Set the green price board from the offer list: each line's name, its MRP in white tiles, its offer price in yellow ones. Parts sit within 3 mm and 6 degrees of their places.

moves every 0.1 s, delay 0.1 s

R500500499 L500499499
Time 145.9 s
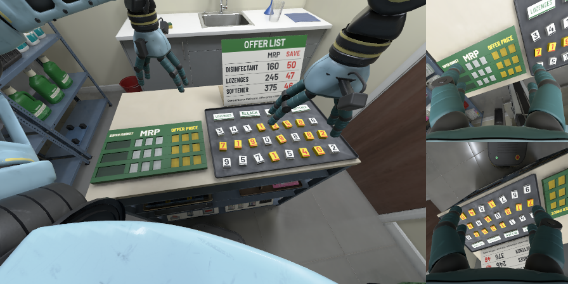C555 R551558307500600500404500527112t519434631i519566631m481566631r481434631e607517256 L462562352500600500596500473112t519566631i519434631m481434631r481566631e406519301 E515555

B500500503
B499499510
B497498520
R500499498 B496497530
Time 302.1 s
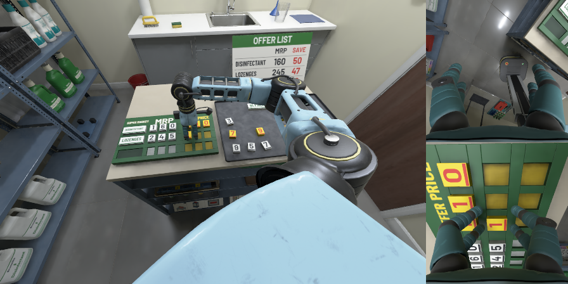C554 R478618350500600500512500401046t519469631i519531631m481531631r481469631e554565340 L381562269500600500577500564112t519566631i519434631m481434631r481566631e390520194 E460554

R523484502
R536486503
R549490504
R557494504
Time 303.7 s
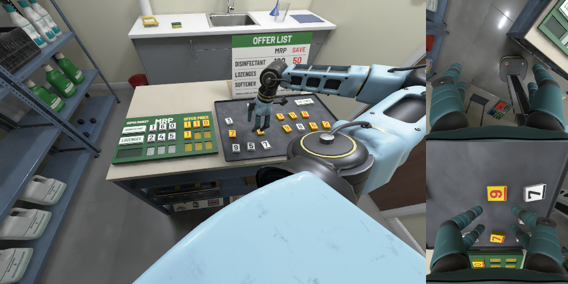C554 R550614357499600500512500401046t519469631i519531631m481531631r481469631e602541306 L380562270500600500577500564112t519566631i519434631m481434631r481566631e390519195 E460554

R531517501
R518517500
R508511500
R503505500
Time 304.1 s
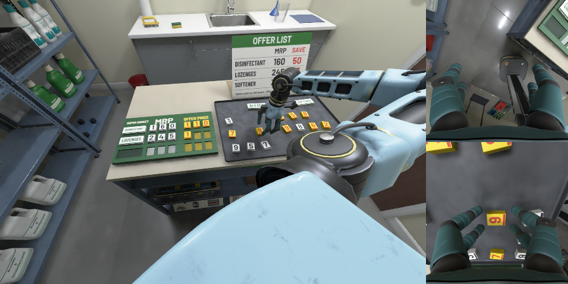C554 R560620358499600500512500401046t519469631i519531631m481531631r481469631e604539301 L380562270500600500577500564112t519566631i519434631m481434631r481566631e390520195 E460554

hold
hold
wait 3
R499499499
hold
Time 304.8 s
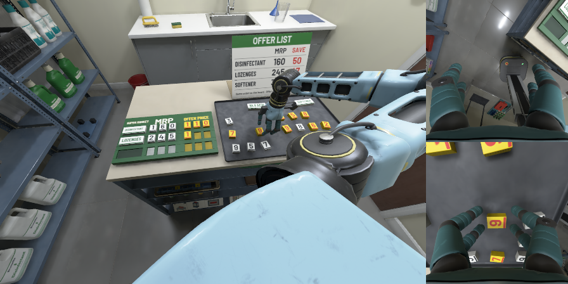C554 R560621358500600500512500401046t519469631i519531631m481531631r481469631e604539301 L380562270500600500577500564112t519566631i519434631m481434631r481566631e390520195 E460554

hold
hold
R500503499
R500507499
R500511499
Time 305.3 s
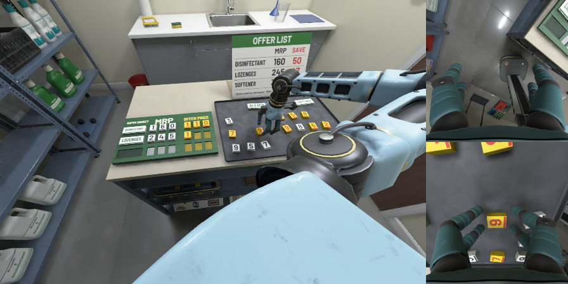C554 R560621358500600500512500401046t519469631i519531631m481531631r481469631e604539301 L380562270500600500577500564112t519566631i519434631m481434631r481566631e390520195 E460554

R500513499
R500510499
hold
hold
